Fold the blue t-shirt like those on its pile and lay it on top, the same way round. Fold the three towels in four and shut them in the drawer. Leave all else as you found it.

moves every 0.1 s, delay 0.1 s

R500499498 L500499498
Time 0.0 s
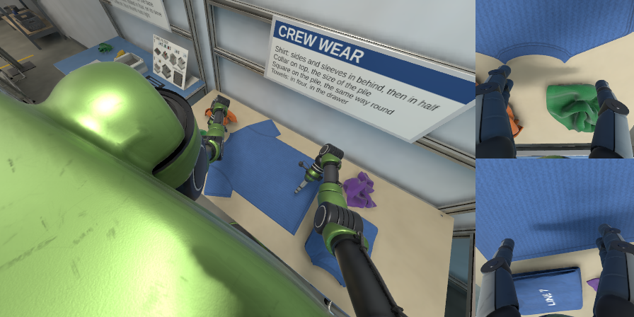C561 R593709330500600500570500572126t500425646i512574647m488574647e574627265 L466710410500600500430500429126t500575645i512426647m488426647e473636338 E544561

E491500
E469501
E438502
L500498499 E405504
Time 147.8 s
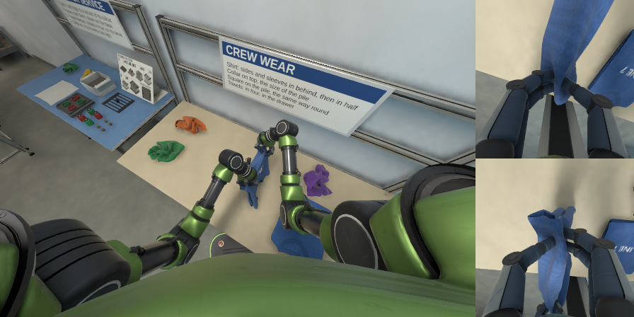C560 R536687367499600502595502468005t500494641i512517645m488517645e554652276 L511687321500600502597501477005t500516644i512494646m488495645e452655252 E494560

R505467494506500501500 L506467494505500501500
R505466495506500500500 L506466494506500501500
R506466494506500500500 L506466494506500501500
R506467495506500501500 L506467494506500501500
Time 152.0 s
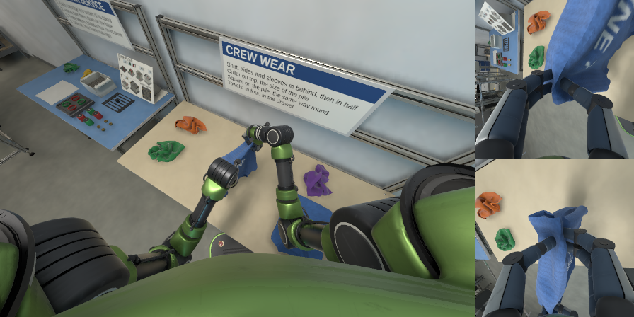C560 R515661362484595526576529442005t500495641i512517645m488517645e552655264 L477662328459569560563569463004t500515643i512493647m488494646e446656242 E494560

R483499497502506504500 L475499504504503505500
R484499497502506504500 L476499504503503505500
R485498497501506504500 L477498504503502504500
R485498497501505504500m500477490 L478499504502502504500
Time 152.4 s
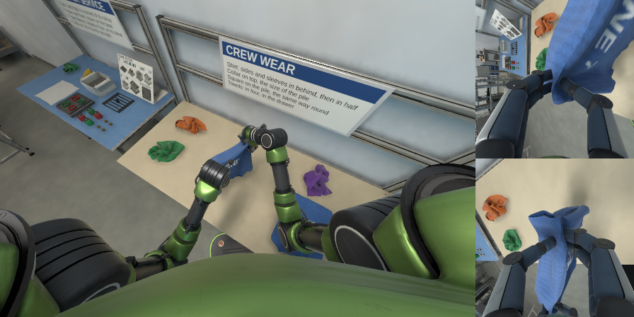C560 R509661362481594528571533438005t500495641i512517645m488517645e552655262 L469661330458565564557573464004t500515643i512493647m488494646e443656238 E494560

R486498497501505503500 L479499504502501503500
R487499497501505503500 L481499503
R489498498501505503500 L482499503501501502500
R490499498501504503500 L484498502
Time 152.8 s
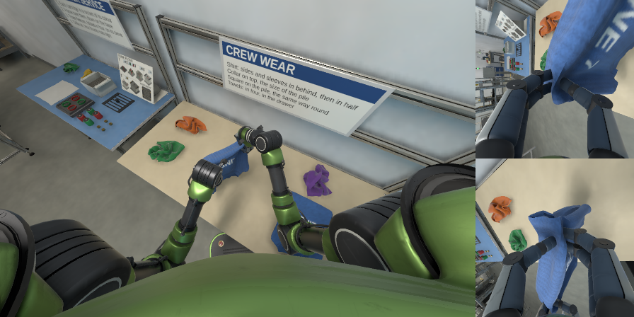C560 R505661361480593530566536434005t500495641i512517645m488517645e552655260 L462661332457562565555576465004t500515643i512493647m488494646e442655235 E494560

R493499498 L489498501
L495499500
hold
hold
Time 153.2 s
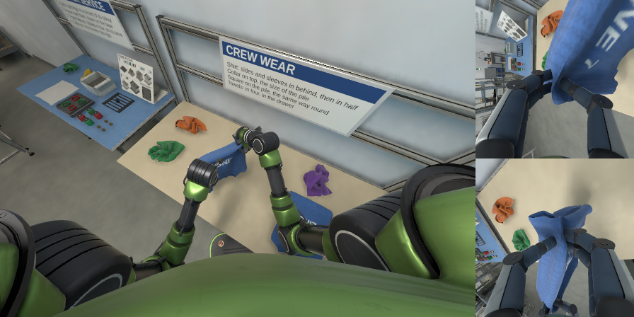C560 R502661361479593531564537432005t500495641i512517645m488517645e552655260 L459661332457562566554576464004t500515643i512493647m488494646e442655234 E494560

hold
hold
hold
hold
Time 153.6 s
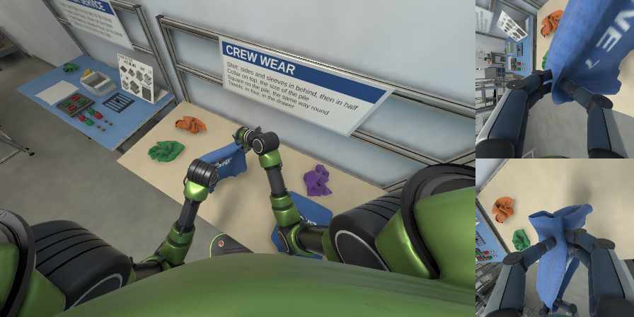C560 R502661361479593531564537432005t500495641i512517645m488517645e552655260 L459661332456561566554576464004t500515643i512493647m488494646e442655234 E494560

R501499499
L501499499
hold
hold
hold
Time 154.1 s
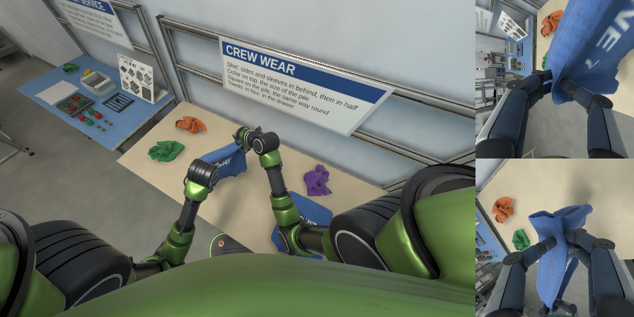C560 R503661361479593531564537432005t500495641i512517645m488517645e552655260 L459661332456561566554576464004t500515643i512493647m488494646e442655234 E494560

hold
B499500497
B496500490
L500499498 B492500481
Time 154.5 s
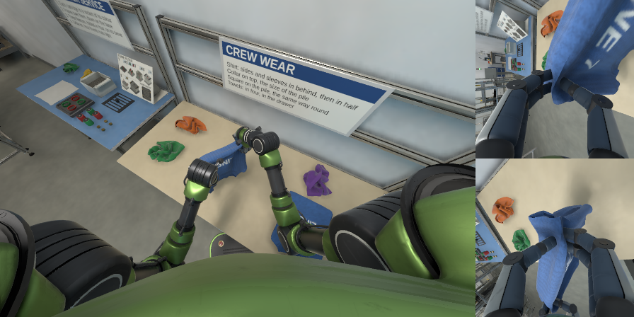C560 R503661361479593531564537432005t500495641i512517645m488517645e552655259 L459661332456561566554576464004t500515643i512493647m488494646e442655234 E494560

R501498497 B487501472
B484501463
B481501455
B478501448
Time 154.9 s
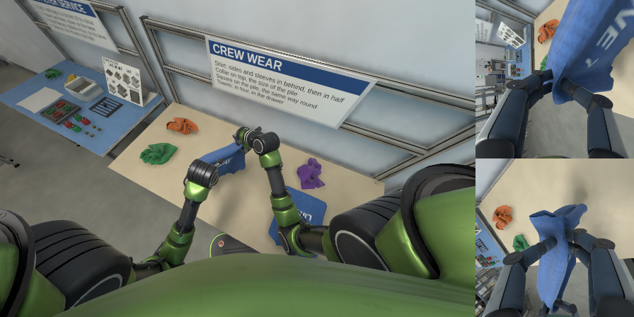C560 R503661360479593531564537432004t500495641i512517645m488517645e553655256 L459661332456562566554576464004t500515643i512493647m488494646e442655232 E494560

B474502441
Ri500477490 B472502435
B470503430
B469503426
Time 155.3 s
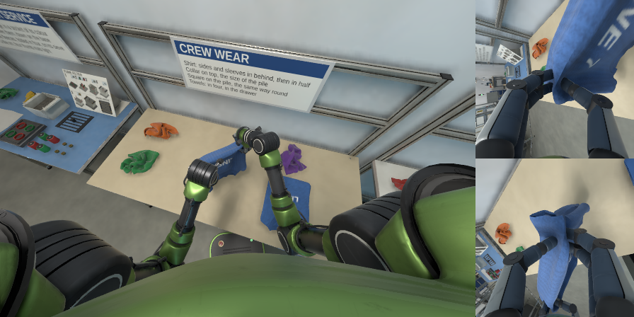C560 R503661361479593531564537432004t500496641i512517645m488517645e552655259 L459661332456561566554576464004t500514643i512493647m488494646e442655233 E494560

Rm500476489 B467503423
B466503421
B466503420
B466504419
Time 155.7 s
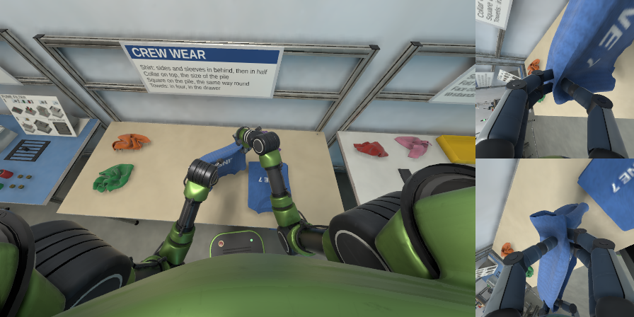C560 R502661361479593531564538433004t500496641i512517645m488517645e551655259 L459661332456561566554576464004t500514643i512493647m488494646e441655233 E494560

B466504420
B467503423
B469502426
Rt500522486 B470503430
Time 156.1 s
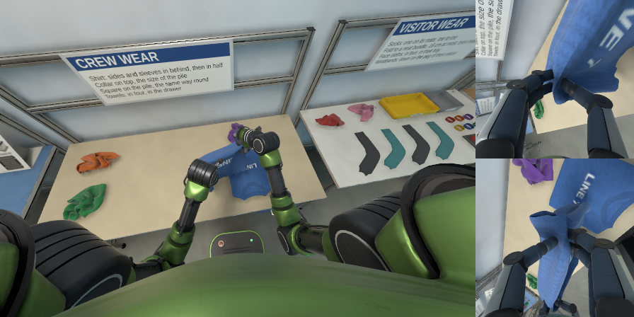C560 R502660361478592531564538433004t500496640i512517645m488517645e551655260 L459661332456561566554576465004t500514643i512493647m488494646e441655234 E494560

B472503435
B475502441
B478501447
B481501454
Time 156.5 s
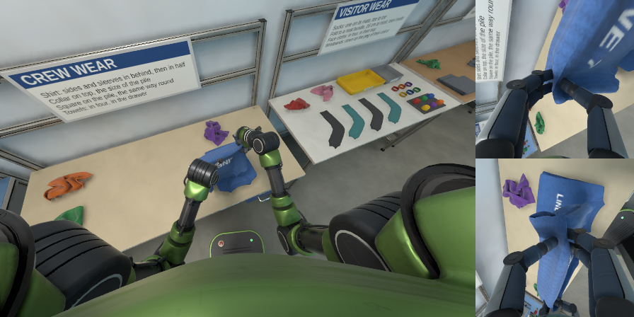C560 R502660362478592531564538433004t500497640i512518645m488517645e551655260 L459661333456561566554576465003t500514643i512493647m488494646e441655234 E494560

B484501462
B488501471
B491500480
B495500489
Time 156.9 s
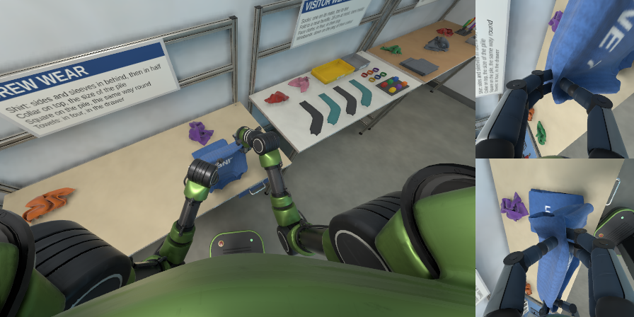C560 R502660362479592531564538433004t500497640i512518646m488517645e551655260 L459661333456561566554576465003t500514643i512493647m488494646e441655235 E494560

hold
hold
hold
hold
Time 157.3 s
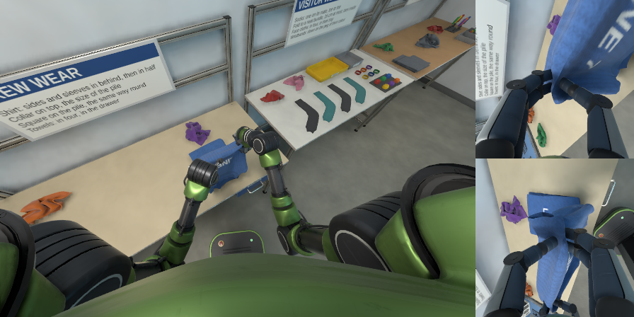C560 R503661361479593531564538433003t500497640i512518646m488517645e551655260 L459661333456561566554576465003t500514643i512493647m488494646e442655234 E494560

hold
hold
E502500
E515504
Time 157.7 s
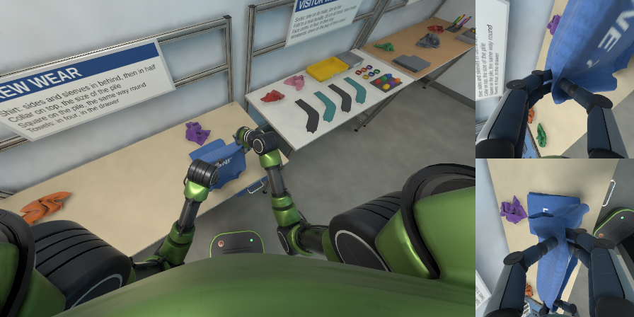C560 R503661361479593531564537433003t500497640i512518646m488517645e552655259 L459661332456561566554576465003t500514643i512493647m488494646e442655234 E494560

E531510
E537512
E528509
hold
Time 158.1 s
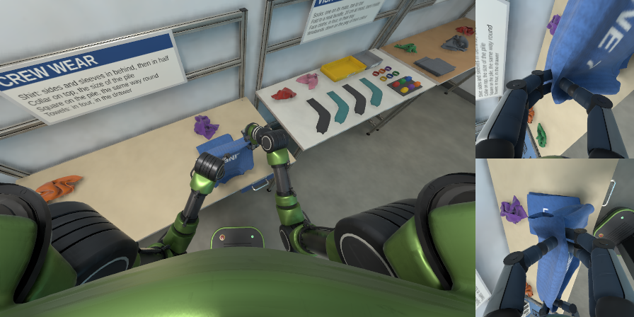C562 R515660361482593533557537427003t500497640i512518646m488517645e554655255 L469660337463561570550576459003t500514643i512493647m488494646e442655240 E500562

hold
hold
hold
hold
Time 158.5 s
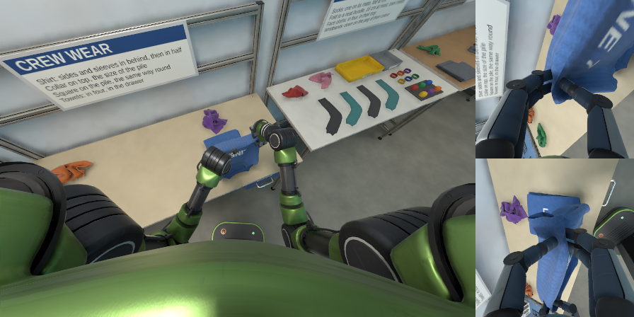C563 R522660360484593534553538424003t500497640i512518646m488517645e555655253 L474660338467561572548576457003t500514643i512493647m488494646e442655243 E503563

hold
hold
R500499499
hold
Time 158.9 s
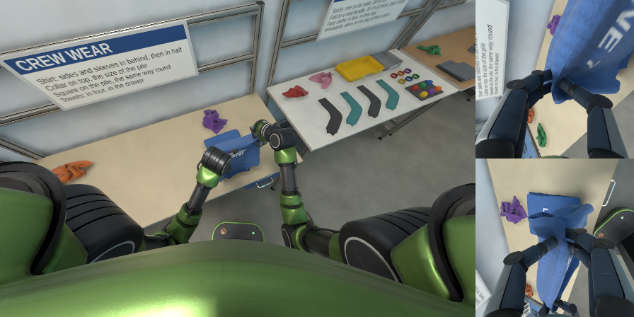C563 R522660360484593534553537424003t500497640i512518646m488517645e555655252 L474660338467561572548576457003t500514643i512493647m488494646e442655243 E503563

hold
hold
hold
hold
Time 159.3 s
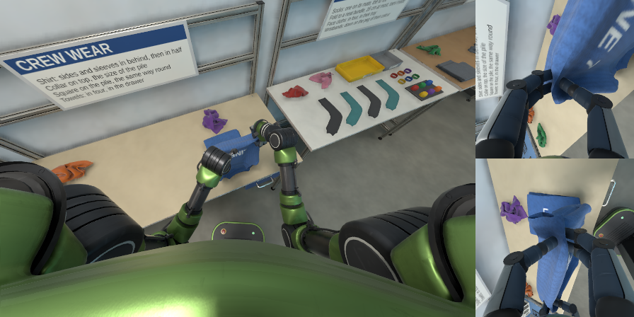C563 R522660360484593534553537424003t500497640i512518646m488517645e555655253 L474660338467561572548576457003t500514643i512493647m488494646e442655243 E503563

hold
hold
hold
hold
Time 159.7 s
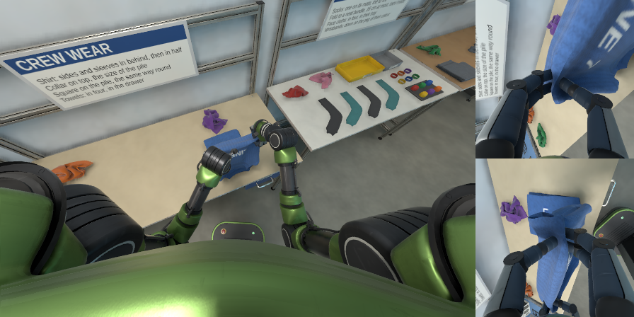C563 R522660360484593534553537424003t500497640i512518646m488517645e555655253 L474660338467561572548576457003t500514643i512493647m488494646e442655243 E503563

hold
hold
hold
hold
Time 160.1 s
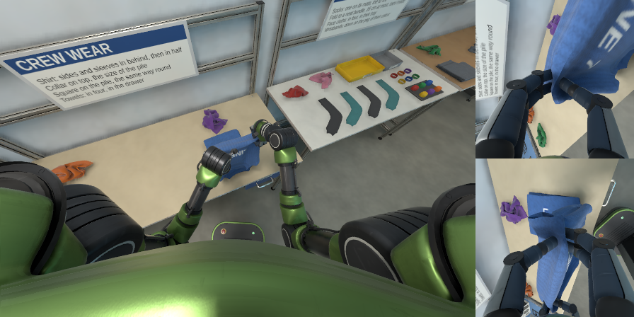C563 R522660360484593534553537424003t500497640i512518646m488517645e555655253 L474660338467561572548576457003t500514643i512493647m488494646e442655243 E503563

hold
hold
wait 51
R503503497 L503503498
R506508495 L505508496
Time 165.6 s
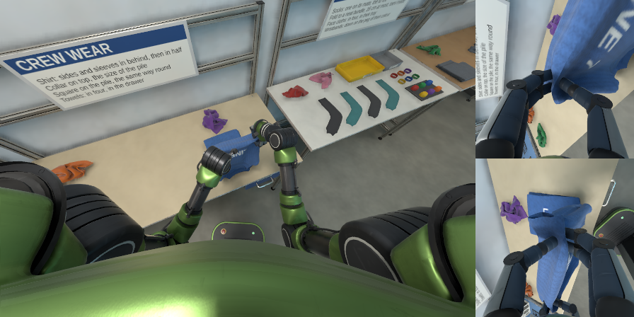C563 R522660360484593534553537424003t500497640i512518646m488517645e555655253 L474660338467561572548576457003t500514643i512493647m488494646e442655243 E503563

R508512494500501500500 L507511495500501500500
R509513495 L508513496
R508515496 L507515497499501499500
R507516498500501500500 L506516498499501499500
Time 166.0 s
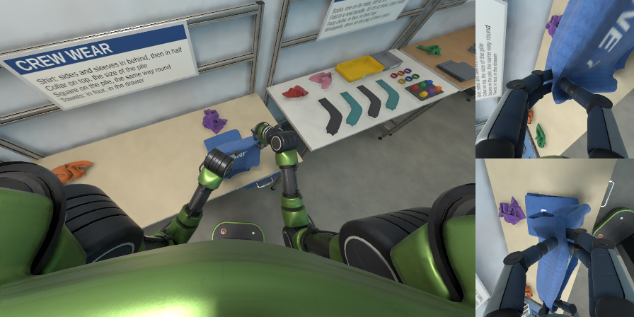C563 R524663359484593534552537424003t500497640i512518646m488517645e556655250 L476663338467561572548576457003t500514643i512493647m488494646e441655242 E503563

R505518499 L504517499499501499500
R503518500500502499500 L503518500499501499500
R500519504499501499500 L500519504498501499500
R496520508 L496519509497501498500
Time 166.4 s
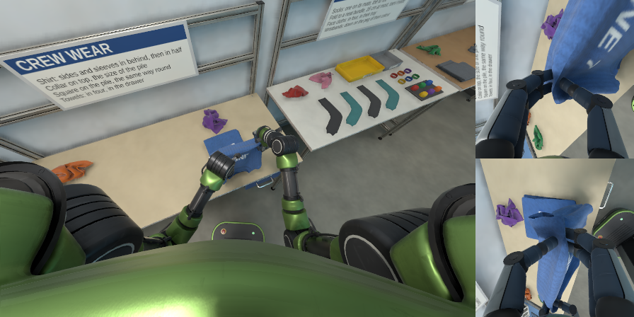C563 R526669359484593534552537423003t500497640i512518646m488517645e556655247 L478669338468563571548575455003t500514643i512493647m488494646e440654241 E503563

R493520515499500500500 L492520516496500498500
R490521521498500500500 L490521521496500498500
R489522525498501499500 L489522525496500498500
R488522527 L488522526495501498500
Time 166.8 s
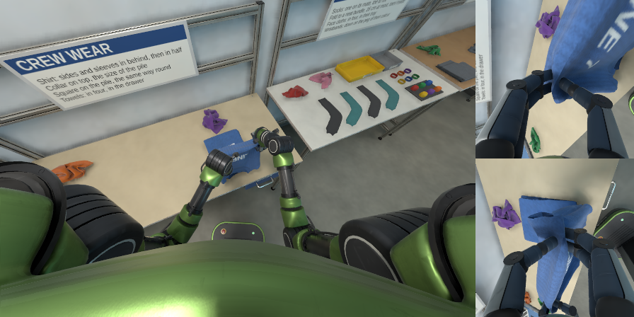C563 R524676364485593533552536422003t500497640i512518646m488517645e556655250 L476676342470566569550573452003t500514643i512493647m488494646e442655243 E503563

R488522525498500499500 L488522525495501498500
R489522523498500499500 L489522523495500498500
R490522521498500499500 L490522522496500498500
R490522521498500499500 L490522521496500498500
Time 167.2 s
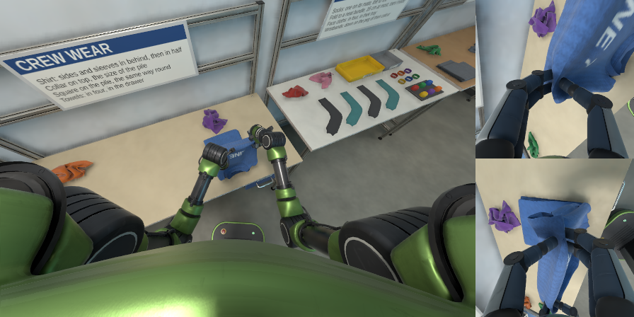C563 R520684372487594530552533421003t500497640i512518646m488517646e554654258 L472684351471570565551569448003t500514643i512493647m488494646e445655247 E503563

R490522521 L490521521496500498500
R491521520498500499500 L490521521495500498500
R491521520 L491521520495500498500
R491520519498501499500 L491520519496500498500
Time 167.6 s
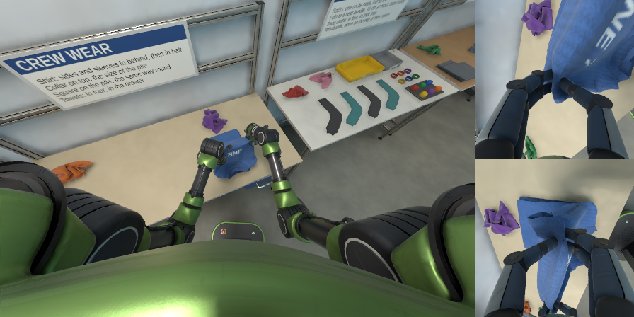C563 R517691379488595528553530421003t500497640i512518646m488518646e552652266 L469691358473574561553565445003t500514643i512493647m488494646e448655253 E503563

R491519518 L491519518496500498500
R492518517498500500500 L492518517496500498500
R493517515498500500500 L492517516
R494516515 L493516515497501499500
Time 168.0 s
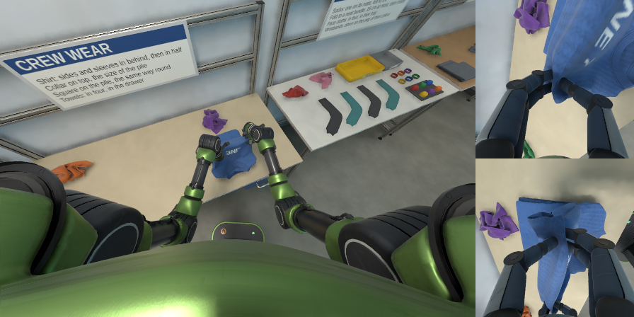C563 R514698386489596526553528420003t500497640i512518646m488518646e550650273 L466698364475578557554561442003t500514643i512493647m488494646e449654259 E503563

R494514513499500499500 L494514514497501499500
R494513512499500499500 L495513512497500499500
R496508508 L496508508498500499500
R498504504
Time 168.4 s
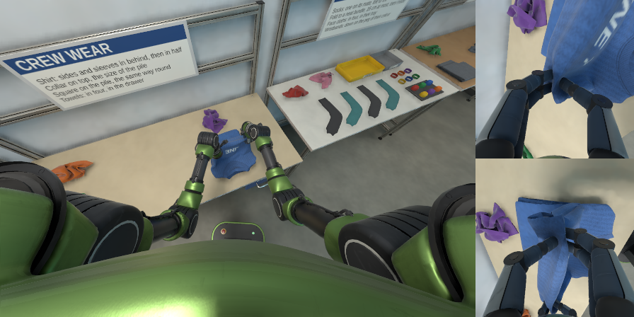C563 R512704391489596524553526419003t500497640i512518646m488518646e548648279 L464704369476580555555558440003t500514643i512493647m488494646e450654265 E503563

hold
hold
hold
hold
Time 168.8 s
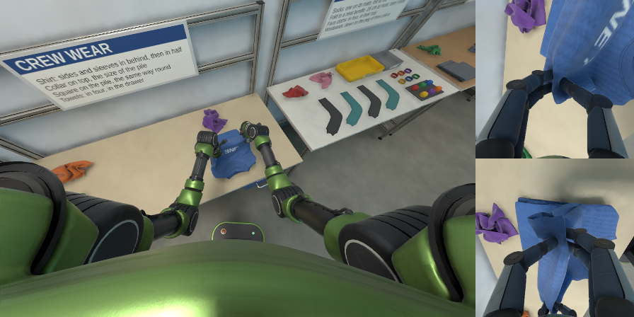C563 R511705392490597524553526419003t500497640i512518646m488518646e547647280 L463705370476581554555557439003t500514643i512493647m488494646e450653266 E503563

hold
hold
hold
hold
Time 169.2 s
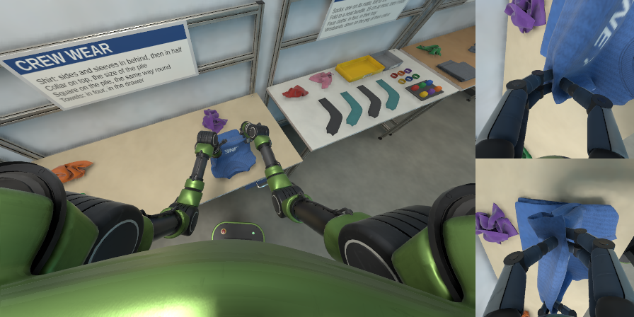C563 R511705392490597524553526419003t500497640i512518646m488518646e547647280 L463705370476581554555557439003t500514643i512493647m488494646e450653266 E503563

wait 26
R501499498 L501499498 B501501500
R501499496 L502499497 B502501500
R502499495 L502500496 B503501500
R502499495 L502500495 B504502500
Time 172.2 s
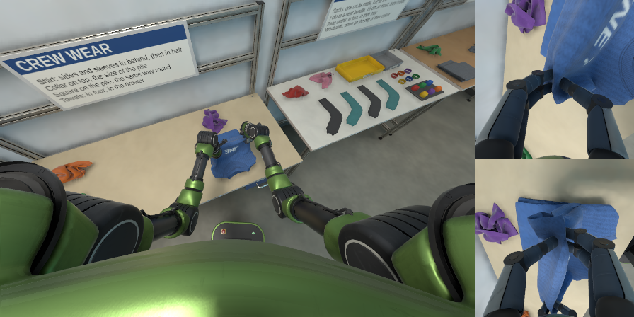C563 R511705392490597524553526419003t500497640i512518646m488518646e547647280 L463705370476581554555557439003t500514643i512493647m488494646e450653266 E503563

R504500494 L503499493 B504503500
R504499493 L503499492 B505503500
R504499491 L504499491 B506503500
R504498490 L505500490 B507504500
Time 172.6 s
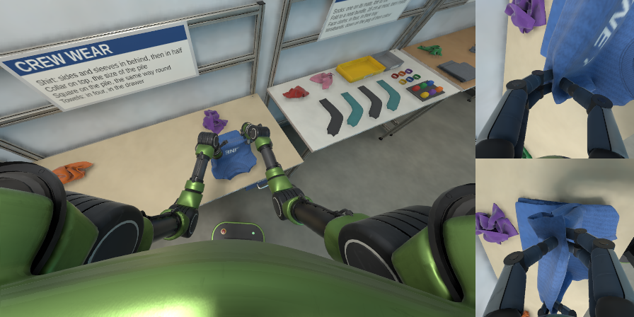C563 R512705390490597524553526419003t500497640i512518646m488518646e548648278 L464705369476581554555557439003t500514643i512493647m488494646e450654264 E503563

R505500489 L506500490 B507505500
R506499489 L506499489 B508505500
R506499488 L506499488 B509505500
R507499487 L506499486 B510506500
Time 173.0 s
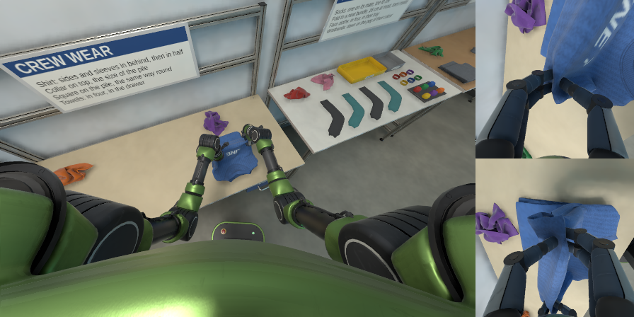C563 R514705387490597524553526419003t500497640i512518646m488518646e549649275 L466705366476581554555557439003t500514643i512493647m488494646e449654262 E503563

R507500485 L507500485 B510506500
R508499485 L508499485 B511506500
R508500483 L508499484 B511507500
R509499484 L509499483 B512507500
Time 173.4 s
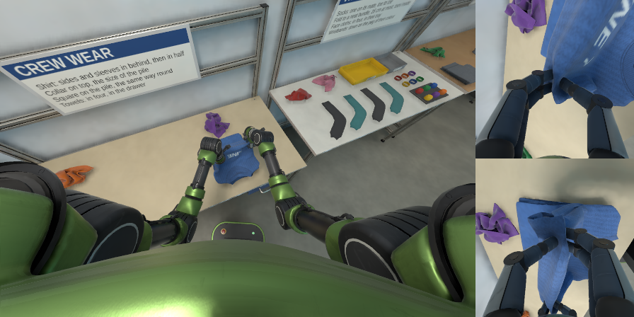C563 R516705383490597524553526419003t500497640i512518646m488518646e550651271 L468705362476581554555557439003t500514643i512493647m488494646e449654259 E503563

R509500483 L508500482 B512507500
R509499482 L509500482 B513507500
R510499481 L510500482 B513508500
R510499481 L510499481 B514508501
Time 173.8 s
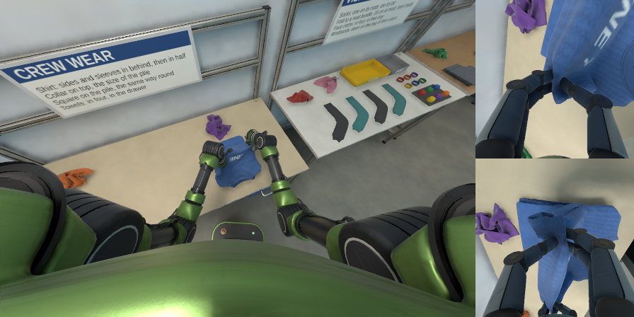C563 R519705377490597524553526419003t500497640i512518646m488518646e552652265 L471705356476581554555557439003t500514643i512493647m488494646e448655254 E503563

R510500481 L510499481 B514508501
R509499481 L509499480 B514509500
R510499480 L510500480 B514509500
R510499479 L510499479 B515509500
